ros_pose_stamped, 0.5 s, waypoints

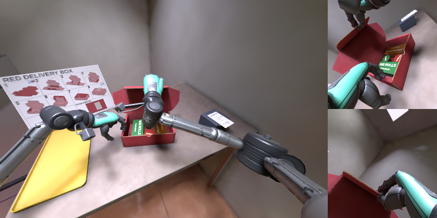R 639 -43 1065, 86 -10 -50, 50 -6 86, 0, tips 15 39 124, 24 50 126, 7 51 124, -10 43 56, -22 41 51. L 524 117 903, 13 -12 -99, -70 69 -17, 45, tips 15 -17 124, 24 -77 125, 6 -77 125, -10 -40 66, -22 -39 60. Base. Head -10 26. Camera 162 -17 1273, 80 -16 -57, -17 -98 3
right_pose: {position: {x: 0.6393, y: -0.0435, z: 1.0647}, orientation: {x: 0.649, y: 0.576, z: 0.333, w: 0.370}}
right_gripper: {position: 0.0000}
right_thumb: {thumb_x: 0.0155, thumb_y: 0.0385, thumb_z: 0.1237}
right_index: {index_x: 0.0244, index_y: 0.0502, index_z: 0.1256}
right_middle: {middle_x: 0.0068, middle_y: 0.0513, middle_z: 0.1245}
right_ring: {ring_x: -0.0105, ring_y: 0.0428, ring_z: 0.0561}
right_little: {little_x: -0.0220, little_y: 0.0414, little_z: 0.0507}
left_pose: {position: {x: 0.5236, y: 0.1168, z: 0.9032}, orientation: {x: -0.383, y: 0.920, z: -0.078, w: 0.037}}
left_gripper: {position: 0.0445}
left_thumb: {thumb_x: 0.0150, thumb_y: -0.0173, thumb_z: 0.1243}
left_index: {index_x: 0.0239, index_y: -0.0767, index_z: 0.1250}
left_middle: {middle_x: 0.0063, middle_y: -0.0769, middle_z: 0.1250}
left_ring: {ring_x: -0.0099, ring_y: -0.0401, ring_z: 0.0665}
left_little: {little_x: -0.0216, little_y: -0.0388, little_z: 0.0600}
base: {forward: 0.0000, left: 0.0000, turn_left: 0.000}
head: {pan: -0.178, tilt: 0.448}

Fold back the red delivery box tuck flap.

right_pose: {position: {x: 0.6687, y: -0.0446, z: 1.0731}, orientation: {x: 0.690, y: 0.614, z: 0.255, w: 0.285}}
right_gripper: {position: 0.0005}
right_thumb: {thumb_x: 0.0207, thumb_y: 0.0770, thumb_z: 0.1015}
right_index: {index_x: 0.0171, index_y: 0.0290, index_z: 0.1143}
right_middle: {middle_x: 0.0045, middle_y: 0.0335, middle_z: 0.1136}
right_ring: {ring_x: -0.0107, ring_y: 0.0430, ring_z: 0.0561}
right_little: {little_x: -0.0216, little_y: 0.0414, little_z: 0.0507}
left_pose: {position: {x: 0.5246, y: 0.1168, z: 0.8892}, orientation: {x: -0.383, y: 0.921, z: -0.065, w: 0.025}}
left_gripper: {position: 0.0492}
left_thumb: {thumb_x: 0.0153, thumb_y: -0.0172, thumb_z: 0.1243}
left_index: {index_x: 0.0238, index_y: -0.0758, index_z: 0.1251}
left_middle: {middle_x: 0.0064, middle_y: -0.0851, middle_z: 0.1287}
left_ring: {ring_x: -0.0100, ring_y: -0.0401, ring_z: 0.0661}
left_little: {little_x: -0.0214, little_y: -0.0388, little_z: 0.0601}
base: {forward: 0.0001, left: 0.0000, turn_left: 0.000}
head: {pan: -0.175, tilt: 0.450}
